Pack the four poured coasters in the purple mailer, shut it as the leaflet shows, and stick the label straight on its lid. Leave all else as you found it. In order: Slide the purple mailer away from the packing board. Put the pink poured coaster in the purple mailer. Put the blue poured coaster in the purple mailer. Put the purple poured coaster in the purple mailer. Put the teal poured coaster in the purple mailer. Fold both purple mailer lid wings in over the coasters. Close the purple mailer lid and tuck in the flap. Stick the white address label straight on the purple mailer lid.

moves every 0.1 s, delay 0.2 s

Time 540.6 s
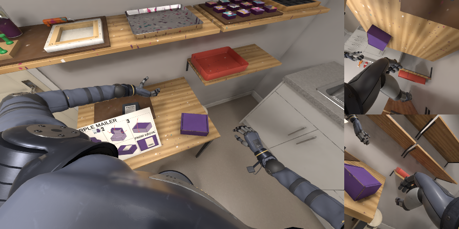C558 R590663318477571567476430567022t515528624i521566625m504566625r488566621l473568609e621596211 L464639392557498582448422534079t515500624i521406625m504406625r488405622l473406607e382580306 E522558

L482514490514519513500
L480517488514519513500
L477520486513519513500
L476521484513520512500
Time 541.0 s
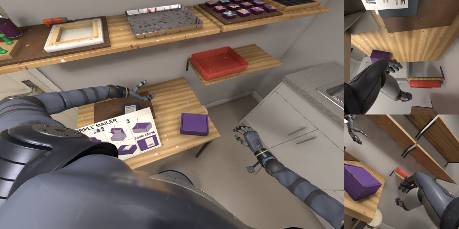C558 R590663318477571567476430567022t515528624i521566625m504566625r488566621l473568609e621596211 L456646386581496558478406525079t515500624i521406625m504406625r488405622l473406607e381580304 E522558

L478520484511517509500
L483516487509513507500
L490510492505508504500
hold
